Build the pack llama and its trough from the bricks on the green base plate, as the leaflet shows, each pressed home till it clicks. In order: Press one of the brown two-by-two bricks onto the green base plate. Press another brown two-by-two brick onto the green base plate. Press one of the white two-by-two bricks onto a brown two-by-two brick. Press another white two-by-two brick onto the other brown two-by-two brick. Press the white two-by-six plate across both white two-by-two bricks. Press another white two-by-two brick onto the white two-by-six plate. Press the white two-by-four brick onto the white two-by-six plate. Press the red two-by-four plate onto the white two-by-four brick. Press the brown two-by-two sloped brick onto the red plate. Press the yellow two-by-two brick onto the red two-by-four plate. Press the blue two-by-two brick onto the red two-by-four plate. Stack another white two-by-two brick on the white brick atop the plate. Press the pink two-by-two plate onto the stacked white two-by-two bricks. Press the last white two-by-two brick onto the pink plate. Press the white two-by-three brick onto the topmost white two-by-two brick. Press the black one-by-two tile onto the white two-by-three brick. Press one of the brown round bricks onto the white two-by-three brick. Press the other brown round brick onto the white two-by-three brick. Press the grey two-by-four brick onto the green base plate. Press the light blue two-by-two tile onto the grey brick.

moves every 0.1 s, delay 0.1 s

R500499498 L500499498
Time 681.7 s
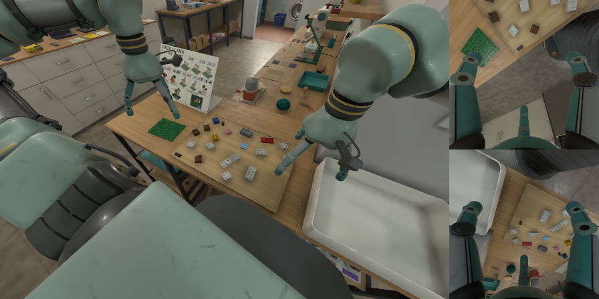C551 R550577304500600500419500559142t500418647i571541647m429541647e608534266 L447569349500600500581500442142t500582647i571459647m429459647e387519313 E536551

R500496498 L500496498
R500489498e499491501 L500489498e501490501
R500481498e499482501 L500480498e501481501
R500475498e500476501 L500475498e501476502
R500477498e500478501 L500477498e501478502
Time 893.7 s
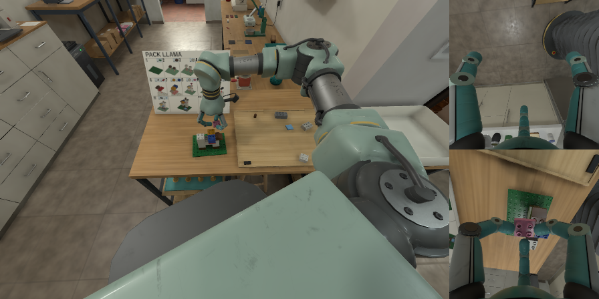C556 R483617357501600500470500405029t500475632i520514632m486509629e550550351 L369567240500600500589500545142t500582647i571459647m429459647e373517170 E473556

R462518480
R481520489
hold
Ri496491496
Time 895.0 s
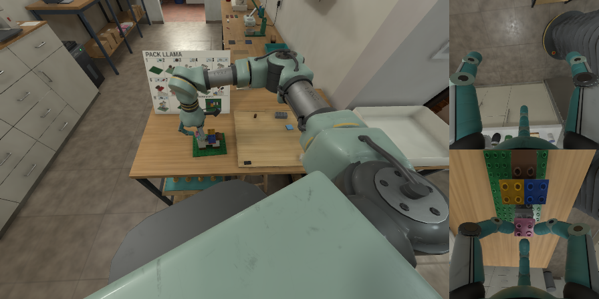C556 R470623351500600500459500409029t500475633i521514632m486509629e540556351 L369567240500600500589500545142t500582647i571459647m429459647e373517170 E473556

hold
hold
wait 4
R502501499500498501500
R502504499500496502500i496490496
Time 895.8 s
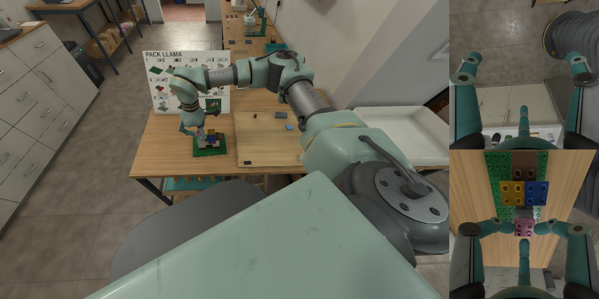C556 R470623351500600500460500408029t500475633i521514632m486509629e541556351 L369567240500600500589500545142t500582647i571459647m429459647e373517170 E473556

R502506499
R502505499
R502503500
R502502500
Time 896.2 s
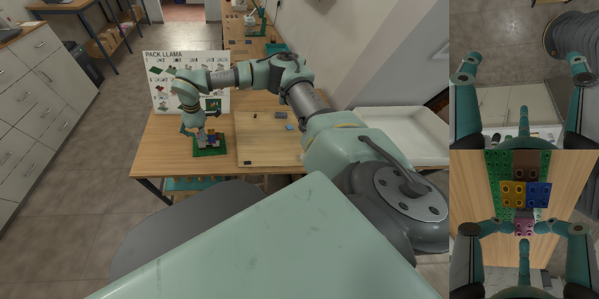C556 R470625351498600500463499407029t500474633i522513632m486509629e541557351 L369567240500600500589500545142t500582647i571459647m429459647e373517170 E473556

R501502500
R501502499
R501504499
R501505499
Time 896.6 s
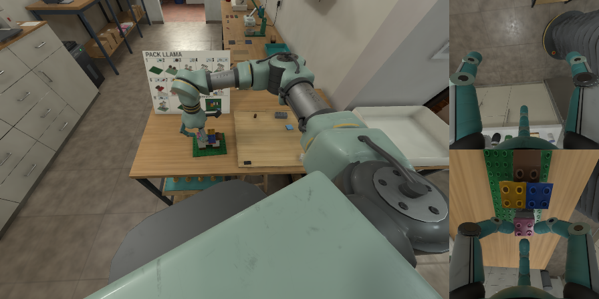C556 R470625351498600500463499407030t500474633i522513632m486509629e541557351 L369567240500600500589500545142t500582647i571459647m429459647e373517171 E473556

hold
hold
Rt500507497i494493497m501499500
hold
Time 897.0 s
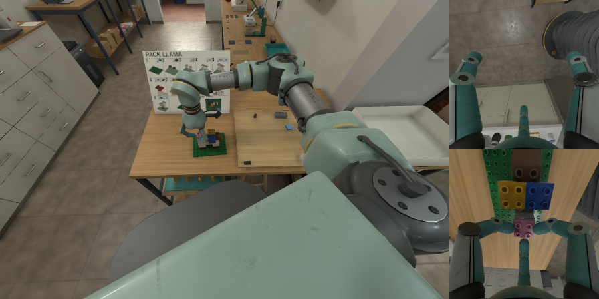C556 R470626351498600500463500407027t500475632i521512631m487508629e541558351 L369567241500600500589500545142t500582647i571459647m429459647e373517171 E473556

hold
R502500499t500504499i497496499
R502500499500499500500t500499500i500499500m499501500
R502499499t500498500i501500500m498502500
R502497500t500497500i503501500m497502500
R507488501500500499500t500496500i504502500m496502500
R512480501t500495500i506503502m491505501
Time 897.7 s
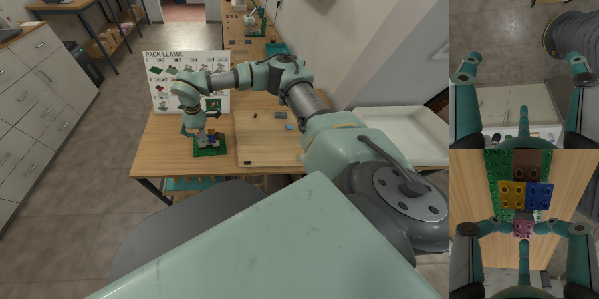C556 R471626351499600500463500407033t500471632i523513631m484510629e542557351 L369567240500600500589500545142t500582647i571459647m429459647e373517171 E473556

R512480501t500497500m491505503
R509485500500500499500i502501501m492504503
hold
Rm497501501
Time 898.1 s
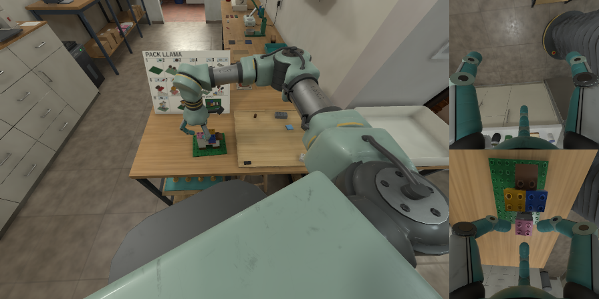C556 R473621351500600500463500407045t500468632i527515632m475514632e544554351 L369567240500600500589500545142t500582647i571459647m429459647e373517170 E473556

Rm498501501
hold
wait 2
R501499499
hold
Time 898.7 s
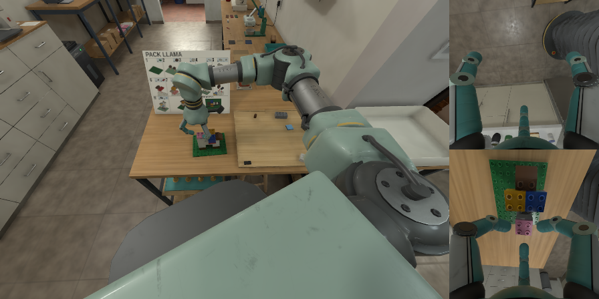C556 R473621351500600500463500407046t500468632i527515632m473515632e544554351 L369567240500600500589500545142t500582647i571459647m429459647e373517170 E473556

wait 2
R501500500t500503500i497498500m504498500
Rt500504500i496498500
Rm504498500
R502500499t500506500i496498500m504498500
R502500499i496498500m504498500
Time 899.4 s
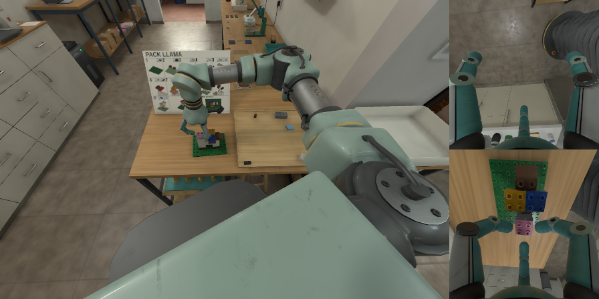C556 R473621351500600500463500407038t500472632i523513632m477513632e543554351 L369567240500600500589500545142t500582647i571459647m429459647e373517170 E473556

R501501499t500504500i496498500m504498500
Rt500503500i496498500m504497500
Rt500503500i496498500m504497500
R501500500t500503500i496498500m504497500
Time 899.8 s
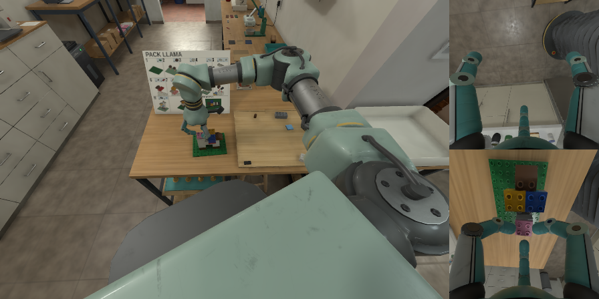C556 R473621351500600500463500407029t500477632i519511632m481511633e543554351 L369567240500600500589500545142t500582647i571459647m429459647e373517170 E473556

Rt500503500i496498500m504498500
R502500499t500504500i496498500m504498500
R502500499t500504500i496497500m504498500
R502500499t500504500i496497500m504498500
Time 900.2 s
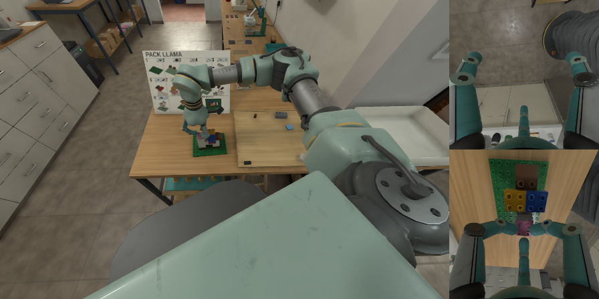C556 R473622351500600500463500407019t500481633i514509632m486508633e543554351 L369567240500600500589500545142t500582647i571459647m429459647e373517170 E473556

Rt500504500i496497500m504498500
R501500500t500504500i496498500m504498500
R501500500t500504500i496498500m504497500
R501501499t500505500i496498500m504497500
